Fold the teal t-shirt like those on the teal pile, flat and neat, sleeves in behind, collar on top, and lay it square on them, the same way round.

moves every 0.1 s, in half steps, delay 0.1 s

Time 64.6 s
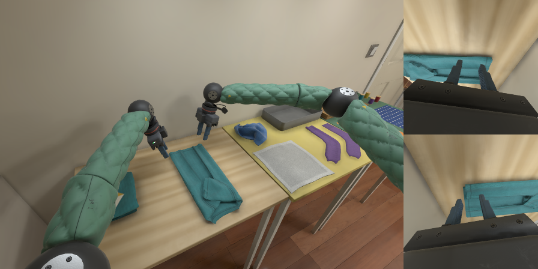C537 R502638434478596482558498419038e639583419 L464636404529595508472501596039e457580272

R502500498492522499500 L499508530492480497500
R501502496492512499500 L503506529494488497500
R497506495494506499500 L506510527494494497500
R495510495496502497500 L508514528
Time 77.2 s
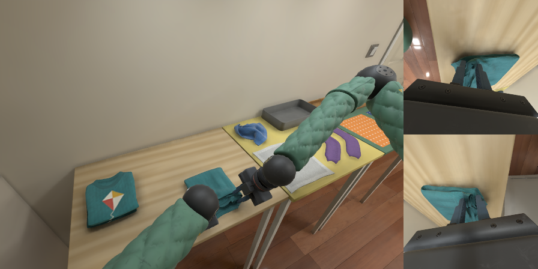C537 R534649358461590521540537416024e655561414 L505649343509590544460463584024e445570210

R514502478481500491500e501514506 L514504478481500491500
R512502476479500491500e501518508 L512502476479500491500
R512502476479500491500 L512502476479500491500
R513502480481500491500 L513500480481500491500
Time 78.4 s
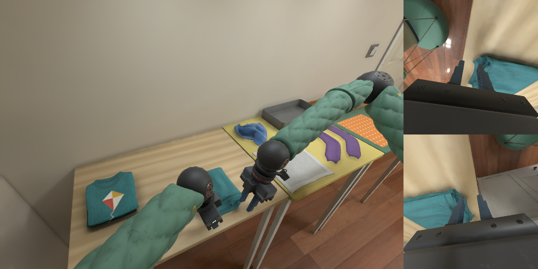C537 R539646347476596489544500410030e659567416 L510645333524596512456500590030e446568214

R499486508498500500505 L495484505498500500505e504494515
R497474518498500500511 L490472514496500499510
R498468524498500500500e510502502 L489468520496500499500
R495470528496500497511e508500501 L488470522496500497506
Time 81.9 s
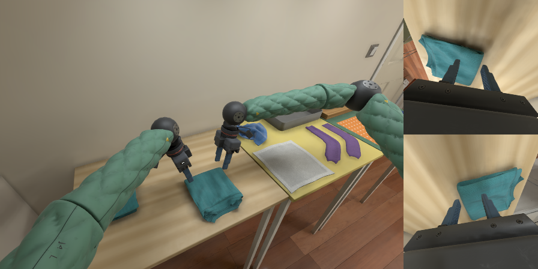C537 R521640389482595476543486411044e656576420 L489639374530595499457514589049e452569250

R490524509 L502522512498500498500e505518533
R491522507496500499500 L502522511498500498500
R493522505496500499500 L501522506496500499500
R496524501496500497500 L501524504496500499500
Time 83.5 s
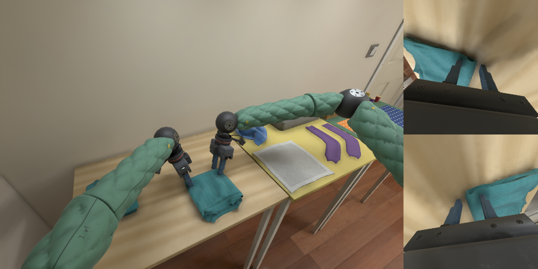C537 R518653392485594468542477412043e651586422 L489653378534594491458523588042e452576259

R507504485489500494486e482514501 L506500487491500494494
R506502487491500494500 L506500487491500494500
R504502487491500494493 L504500488491500494494
R504500488491500494500 L504498490490500496500
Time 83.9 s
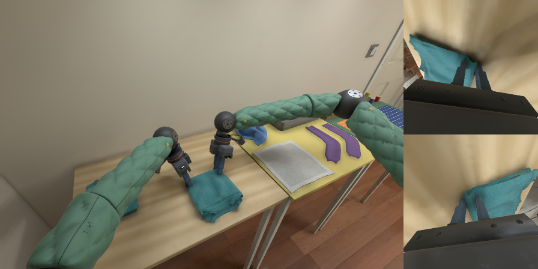C537 R519653391489591461541469414023e650587422 L490653376537591484459532586022e453577261

R504498490491500494491 L503498492490500496491e508508526
R503498492492500497492 L503498492492500497492
R503500494494500499500 L503496494496500497495
L503498496498500500495
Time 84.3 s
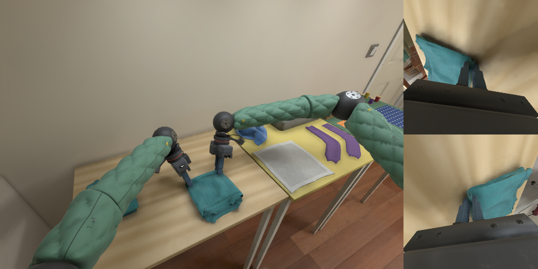C537 R519653389492589456540462417009e649588422 L490653375540589478460538583010e453577263

L500498498500500500495
L500498498
hold
hold
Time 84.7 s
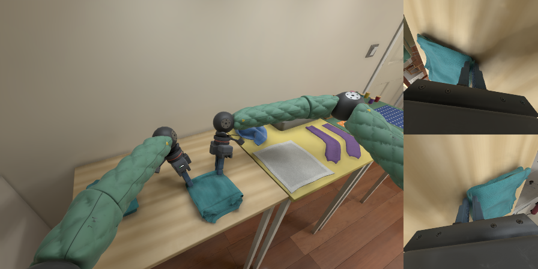C537 R519653389492589454540461417009e649589422 L491653375541589477460539583008e453577263

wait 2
R503494496 L501492496
R503488494502500500500 L501486496502500502500
R503484494504500501500 L503482496504500503500
R503480494504500501500 L503480494
R503476494504500501500 L501478494502500500500
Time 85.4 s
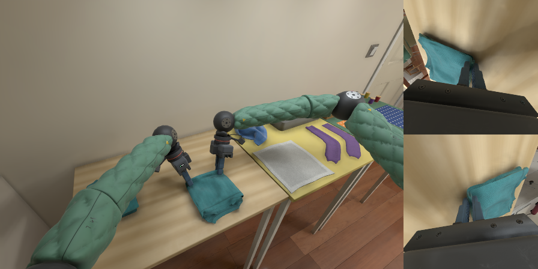C537 R519651389492589455540462417009e650588422 L491651374540589478460538583008e453576262

R503476494 L503478494504500501500
R503476492502500502500 L503476494504500503500
R503474492504500503500 L503474494
R504472490 L503472492504500503500
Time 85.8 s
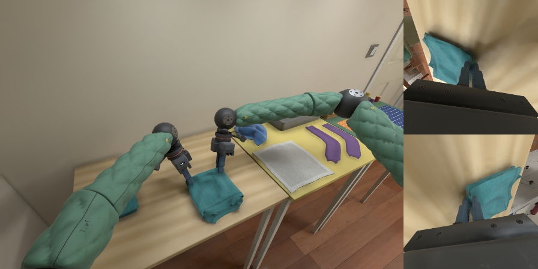C537 R520647388491590457540464416009e651585422 L491647373539590480460536584008e453574260

R504472488504500501500 L504472490506500501500e502492498
R506470489506500503500 L506468489506500501500
R506466487508500503500 L506464487508500503500
R509462483508500503500e499478494 L509462483507500505500
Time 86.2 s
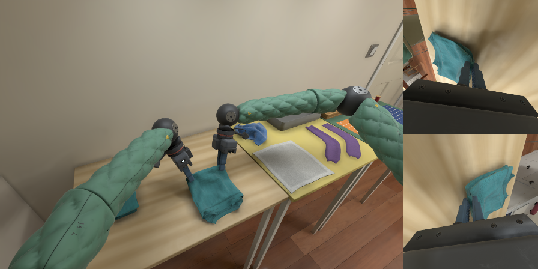C537 R521641386489591460541467415009e652582421 L492641372538591483459533585008e453570257

R509460481508500503500 L509460481508500503500
R509458481509500506500 L509458481508500503500
R509458479509500506500 L509458481508500503500
R509456481508500503500 L509456481510500504500
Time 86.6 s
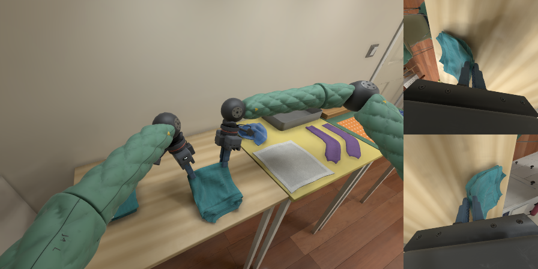C537 R522633382487593466542474413009e655576419 L493633368535593489458526587008e453566250

R509454485508500503500 L509454483509500506500e501484482
R506454489510500504500 L506456487507500505500e504482488
R505454493510500504500 L505454493508500503500e505486495
R501452494509500506500 L501452496510500504500e504490490
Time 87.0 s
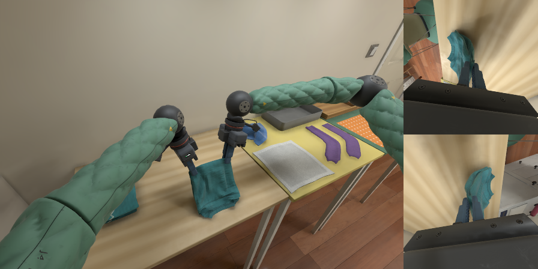C537 R524624379484595472542481411009e657570418 L495624365532595495458519589008e453561244

R499452496509500506500 L499450496511500506500e504488490
R497448495509500506500 L497448495511500506500e504488490
R495448495510500504500 L495448495510500504500e504488490
R493448495512500504500 L493448495510500504500e502492490
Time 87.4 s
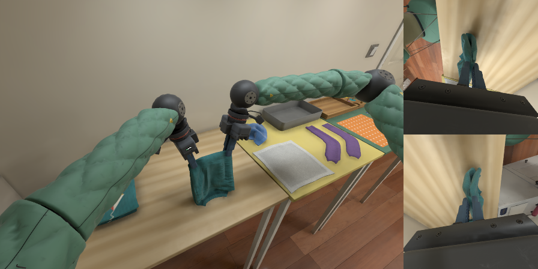C537 R524614379480596479543489410009e658564415 L495614365528596502457511590008e454557239

R491452492511500506500 L491454492511500506500
R489460492509500506500 L491460492511500506500
R489468492509500506500 L489466492509500506500
R485476495508500503500e475484490 L483476495506500503500
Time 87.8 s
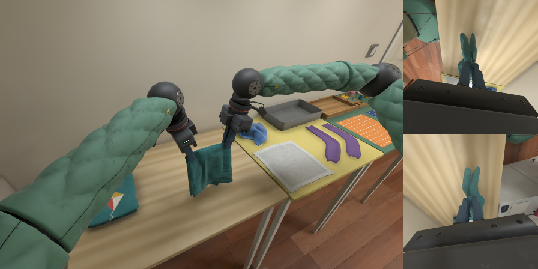C537 R521604378477596486543497410009e657558413 L493604363525596509457502590008e454554234

R476480496 L476482498
R466484498502500500500 L466484498502500500500
R457486501502500502500 L457484501504500503500
R451484504502500502500 L451484504e498506510
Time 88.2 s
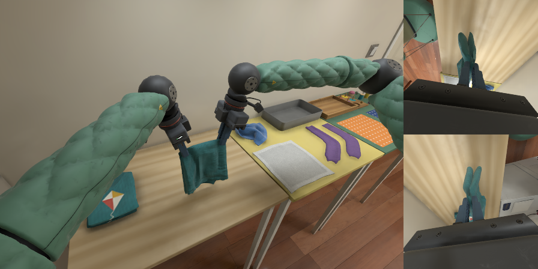C537 R516600377476596489543501410009e652554410 L487600363524596512457499590008e454554231

R444484505 L444484505e498508512
R440484506504500501500 L440484506502500500500e496514513
R434486507504500503500 L434486507504500503500e493516515
R430488507504500503500 L430488509e495516519
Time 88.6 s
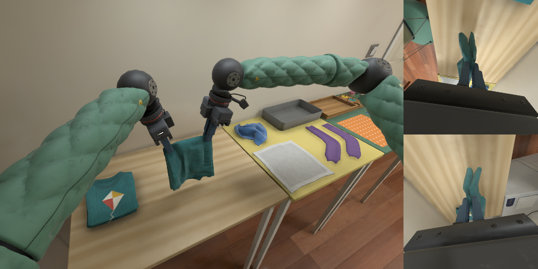C537 R503598379475596491543503410009e641553408 L475597365523596514457498590008e453555231

R429490511 L429490511e496516524
R429490511502500502500 L429492511502500502500e496520526
R431490511504500503500 L431490511504500503500e495520528
R433492511 L433490511e499516530
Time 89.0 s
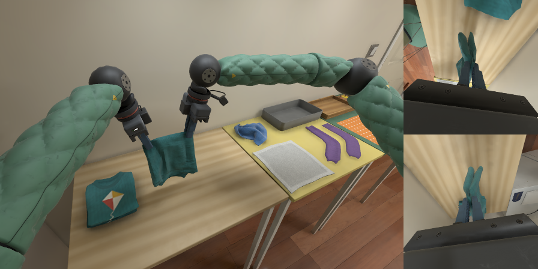C537 R487596381474596492543504410009e627552404 L458596367522596515457496590008e452557232

R436492510 L436492510e498518534
R440494508502500502500 L440494510504500503500e499518532
R444496507504500503500 L444496509e499516532
R446496507504500503500 L448494508
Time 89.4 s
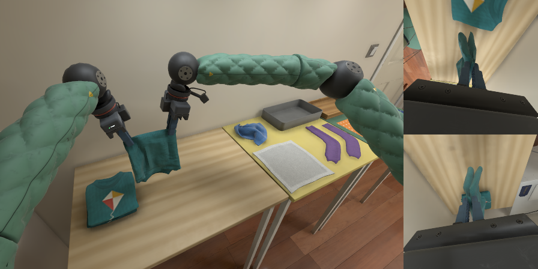C537 R472595383474596494543506410009e613553399 L443595370522596517457494590008e452559236

R450496506 L450494506502498502500
R452498506502500502500 L450498506504498503500
R450498506504500503500 L450498506
R452498506 L454498507
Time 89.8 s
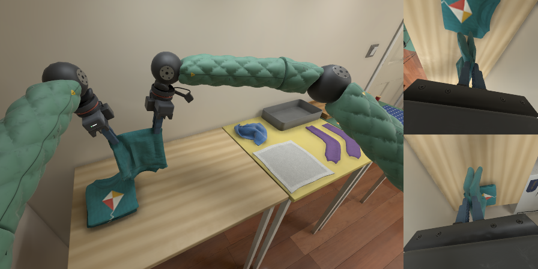C537 R460595385473596495544508410009e602555394 L431595371521596519456492590008e452561239

R454498507502500502500 L456496507502500502500
R457498505502500502500 L457498505504500503500
R457498505504500503500 L457498505
R459498505 L457498505
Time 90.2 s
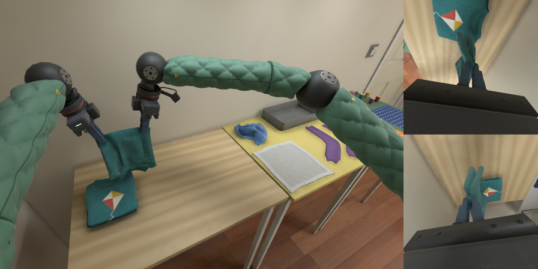C537 R449595387472596496543509410009e592558389 L421595373520596520457490590008e452563243

R461498506 L461498506502500502500
R461500506502500502500 L463500506e509516546
R463500504504500503500 L463500504502500502500
R465500504 L463498504
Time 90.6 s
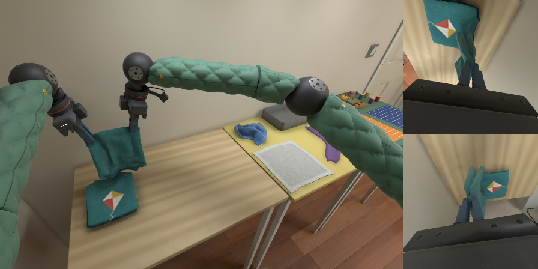C537 R440596388472596497543511411009e582560382 L411596374520596521457489590008e452565248

R465500504 L465500504504500503500
R467502505 L469500505
R469502503502500502500 L469502503
R471500503504500503500 L469502503
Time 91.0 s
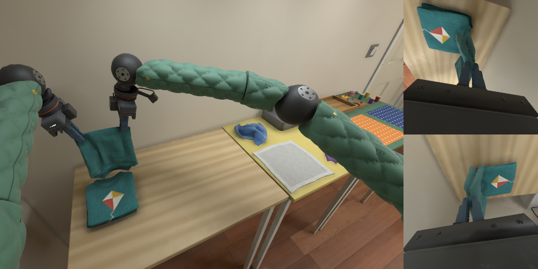C537 R431597389471596498543512411008e573564375 L402597375519596523457487589008e453566253

R473500504 L471500503502500500500
R473500502 L475498504
R480502501 L477500502502500502500
R492502501 L488500500
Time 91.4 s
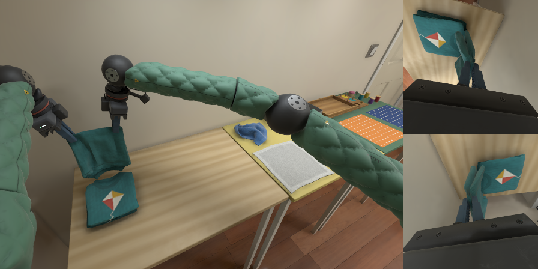C537 R424598390470596500543513411008e564567367 L395597376519595523457487589008e455569259

R502498500 L500498500
hold
hold
R506498499502500500500
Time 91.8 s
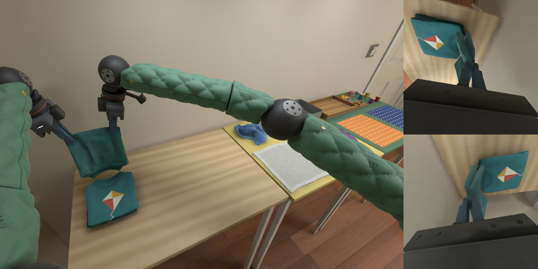C537 R422598391470596500543513411008e562569365 L393598377518595524457486589008e455569261

hold
hold
hold
hold
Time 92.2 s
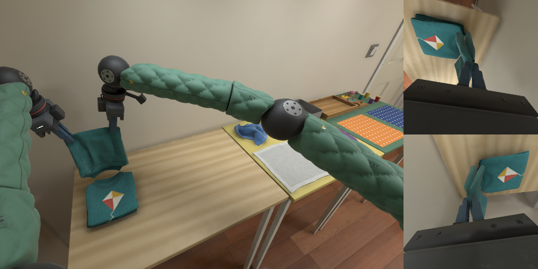C537 R422598391470596500543514411008e561569364 L393598377518595524457486589008e455569261

hold
hold
R507498497
hold
hold
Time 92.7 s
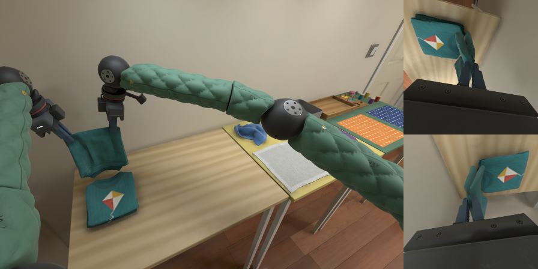C537 R422598391470596500543514411008e562569365 L393598377518595524457486589008e455569261

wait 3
R506502499506502503500 L504502499506500503500
R506508499509502506500 L504508499509500506500
R506510499511500506500 L505510495513500506500
R507514497513500506500 L507512495513500506500
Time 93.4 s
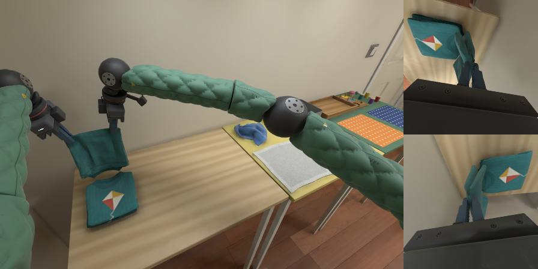C537 R422599391469595504542518411008e564567367 L393599377516595527457482589008e453570257

R507514495515500509500 L507514495513500506500
R509514495515500509500 L509514497515500507500
R509516495515500509500e502502502 L507514493517500507500
R510516491515500509500 L508516491517500509500e485522469
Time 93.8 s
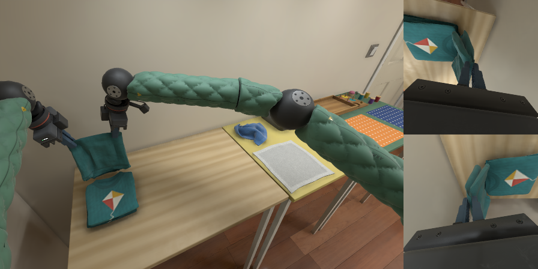C537 R423603390464592514541530414008e570564372 L394603376512592537459471586007e449572246

R510518487515500507500 L508518487515500509500e487518467
R510518486513500506500 L512516486515500507500
R513520482513500508500 L513518482515500507500
R516522478513500508500 L514520478515500507500
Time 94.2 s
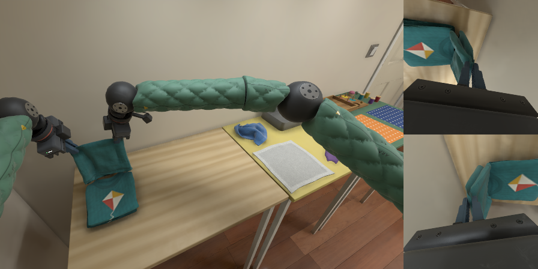C537 R424608388459588524539541418008e575560374 L395608374507588547461459582007e446574233

R516516476513500506500 L514518476513500506500
R517516472512500504500 L517516472511500506500
R519514469510500504500 L519514469511500506500
R519512469509500506500 L520512467510500504500
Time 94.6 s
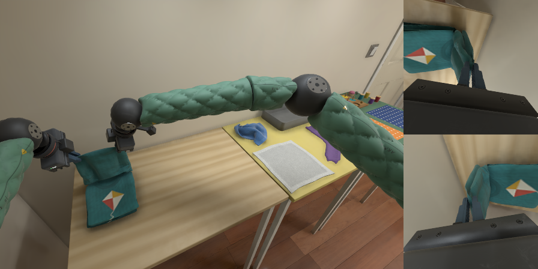C537 R426613382455583533537551422008e578555375 L397613368502583555463449578007e443578220

R520512467507500505500 L520512465508500503500
R520514465508500503500 L520512465508500503500
R519514469508500503500 L517514468508500503500
R517516468508500503500 L517514470508502503500
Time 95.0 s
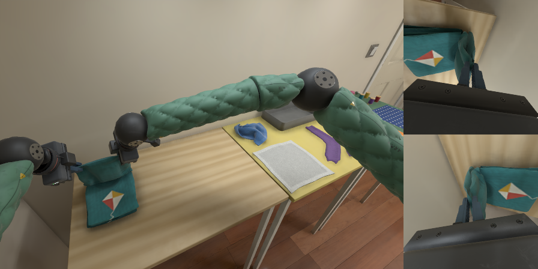C537 R430616375452579538535557426008e581550374 L401616361500579561464443574007e442581207

R516516474506500503500 L516514474506502503500
R516516474506498503500 L516516474506500503500e498516477
R516514476506500503500 L514516476506500503500
R514514478 L514512478504500503500
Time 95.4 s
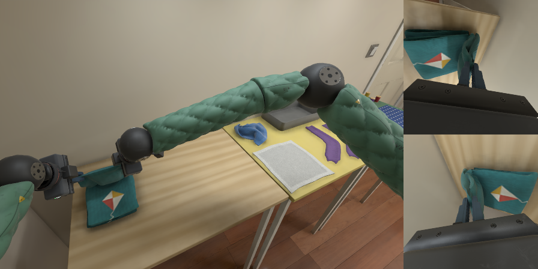C537 R433621369450576541534561429008e582547373 L404620355499576565466439571007e441584198

R508510487502500500500 L510506487502500500500
L505500497
hold
R504496501
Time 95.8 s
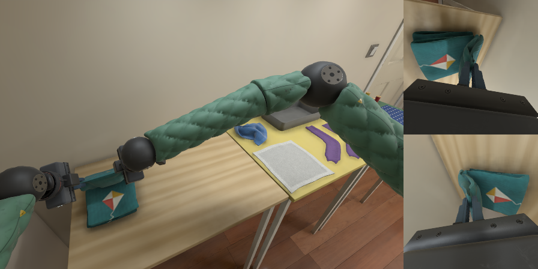C537 R434623366450575543534563430008e581546371 L405623352498575566466437570007e441586194

hold
hold
R506494499 L504494499
L506492499
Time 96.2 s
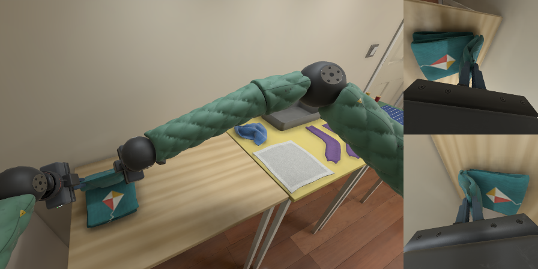C537 R434623366450575543534563430008e581546371 L405623352498575566466437570007e441586194

hold
R504496499
hold
hold
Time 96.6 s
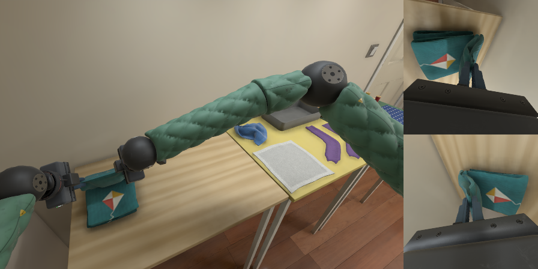C537 R435623366450575543534563430008e582546372 L406622352498575566466437570007e442586194

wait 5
R505500495 L505500495502500502500
R508506489502500502500 L508506489504500503500
R510508486504500503500 L510508486
R511510484504500503500 L511508484504500501500
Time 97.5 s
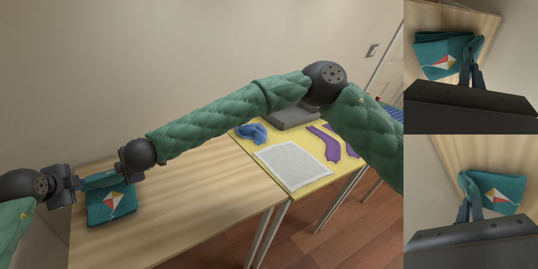C537 R435624365449575543534563430008e582546371 L406623351497574567467436570007e442587192

R511510484504500501500 L513510484504500503500
R513512484504500501500e482508487 L511514482504500503500
R513514482504500503500e482506485 L511514482504500503500
R513516480504500503500 L511516480504500501500
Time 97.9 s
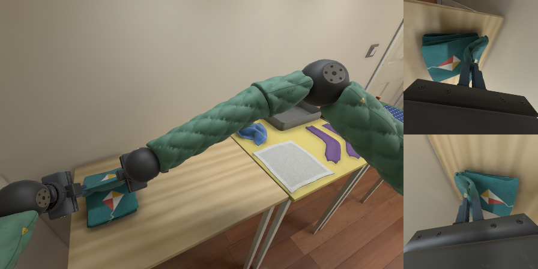C537 R437627362449573545533566432008e581544370 L408626347496573569467434568007e442589187

R511516480504500503500 L513516482506500501500
R511518482506500503500 L513516482506500503500
R511520482506500503500 L511518482506500503500
R513518482506500503500 L511516482506502503500e500514488
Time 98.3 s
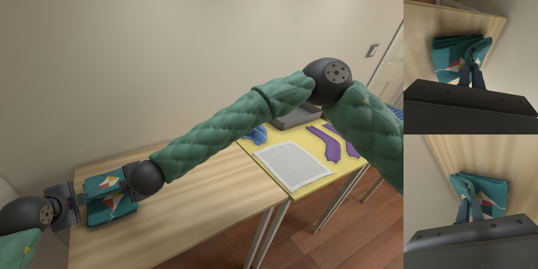C537 R439631357447570548532569435008e580543367 L410631343495570571468431565007e443593181

R513518484506500503500 L513516484506502503500
R510516486506500503500 L513516484506500503500
R510516486 L510518486504500503500
R509514485504500503500 L509516485504500503500
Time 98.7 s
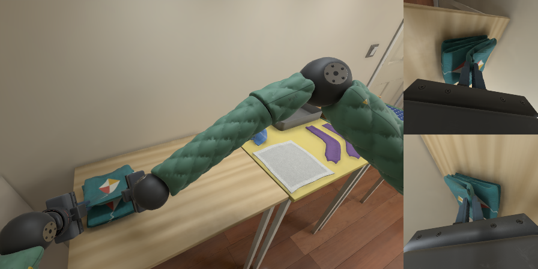C537 R441636354446567551530572437008e578542365 L412635339494567574470428563007e443595175

R508514487 L508512487
R508512489504500501500 L508512489502500502500
R509510493 L507510493502500502500
R507508493 L507508493504500501500
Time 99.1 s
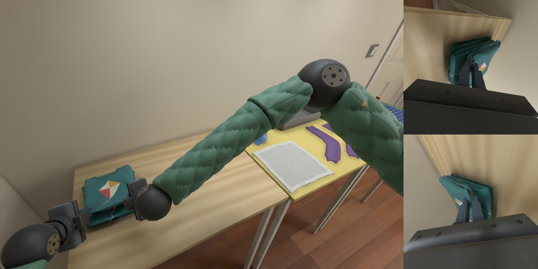C537 R442639351445565552530574439008e577543363 L413639337493566575471427561007e444597172

R505504495
hold
hold
hold
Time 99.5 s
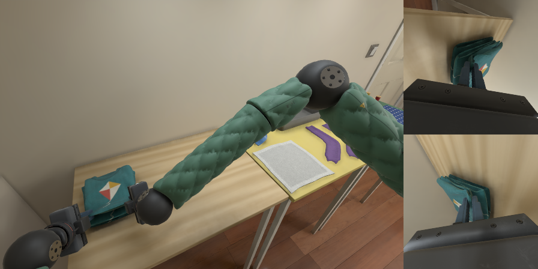C537 R442641350445565553530574440008e576543363 L413641336493564576471426560007e444599170

R504496501502500502500
hold
R502496498500500500500
L504498501
hold
